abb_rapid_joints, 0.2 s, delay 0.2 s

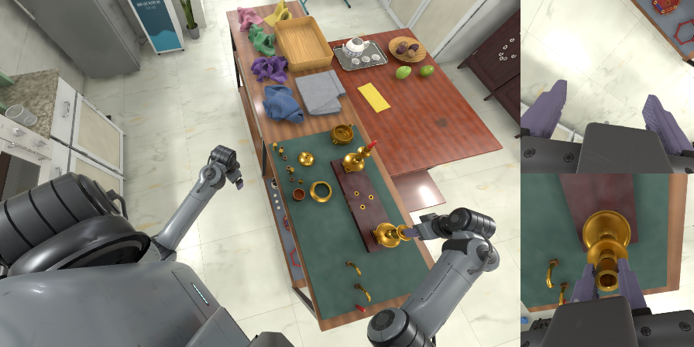R joints 41 5 7 49 -31 -91 -36, 634 -292 240, -1 0 -100, 86 -52 -1, 27. L joints -17 -4 16 111 5 -94 -21, 317 337 164, 0 0 -100, 0 -100 0, 94. Torso joints 670. Base. Camera 199 40 977, 25 26 -93, 72 -70 0
T_ROB_R: MoveAbsJ [40.7,5.2,6.7,49.4,-31.5,-90.9,-36.0], vmax, fine, tool0;
T_ROB_R: g_MoveTo 26.8;
T_ROB_L: MoveAbsJ [-16.6,-4.5,15.9,111.0,4.9,-93.9,-21.4], vmax, fine, tool0;
T_ROB_L: g_MoveTo 94.0;
Set_torso [670.1];
Set_base [0.0,0.0,0.0];

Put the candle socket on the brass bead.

T_ROB_R: MoveAbsJ [38.2,3.2,4.5,53.7,-7.9,-91.9,-7.3], vmax, fine, tool0;
T_ROB_R: g_MoveTo 0.0;
Set_base [0.1,-0.1,0.0];
